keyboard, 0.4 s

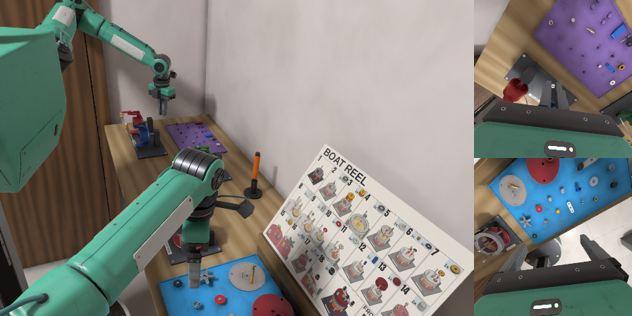R -43 537 506, 0 100 0, 6 0 -100, 110. L -274 612 1394, 0 100 1, 84 1 -54, 8. Base. Camera 1536, 4 50 86, 100 -8 0

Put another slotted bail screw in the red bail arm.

L> a67 r32 s5 q22 x8
